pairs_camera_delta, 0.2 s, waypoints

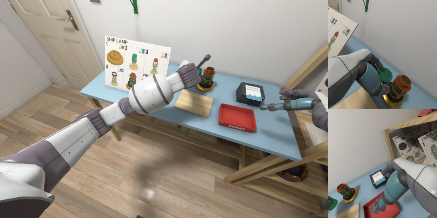R 446 -32 495, -39 -11 91, 86 -39 32, 111, tips 21 -8 153, 33 124 155, 9 124 155. L 184 -209 722, 63 6 77, 56 65 -52, 51, tips 22 -19 153, 30 -90 154, 5 -91 154. Base. Camera 570, 0 -62 -78

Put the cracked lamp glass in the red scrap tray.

R: position x=+0 y=+0 z=+0 rotation rx=+0.0 ry=+0.1 rz=+0.0 grip=+1 thumb thumb_x=+0 thumb_y=+0 thumb_z=+0 index index_x=+0 index_y=-1 index_z=+0 middle middle_x=+0 middle_y=+0 middle_z=+0 | L: position x=+28 y=+41 z=-42 rotation rx=+0.0 ry=+3.1 rz=+3.9 grip=-15 thumb thumb_x=+1 thumb_y=-16 thumb_z=-2 index index_x=+0 index_y=+9 index_z=-2 middle middle_x=+0 middle_y=+7 middle_z=-2 | base forward=+0 left=+0 turn_left=+0.0
